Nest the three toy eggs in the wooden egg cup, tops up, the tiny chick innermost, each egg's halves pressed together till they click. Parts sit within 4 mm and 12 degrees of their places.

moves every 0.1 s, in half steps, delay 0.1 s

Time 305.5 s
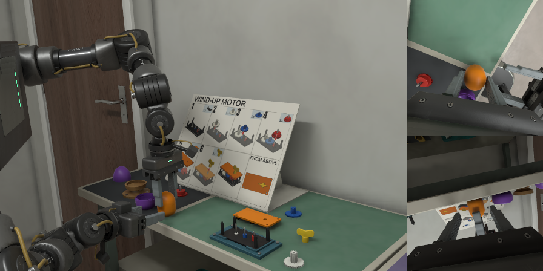C513 R460609512556517581418500557066e423586394 L469608523500600500443500418048e448510574

R511504517
R523506534
R530508546
R533508549
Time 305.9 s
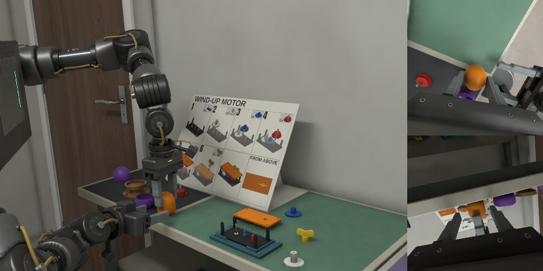C513 R463610515556517581418500557066e425588397 L469608524500600500443500418048e448510574

R530508544
R523506531
R514504522
hold
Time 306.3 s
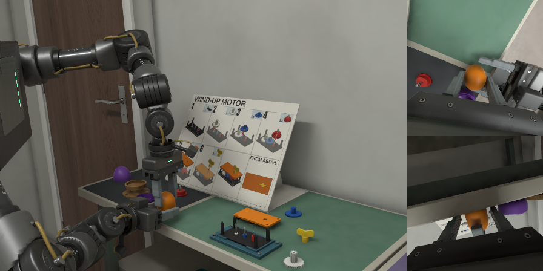C513 R469612524556517581418500557066e429590405 L469608524500600500443500418048e448510574

hold
R500500500
R500500500499500499475
hold
R500500500500500500500
hold
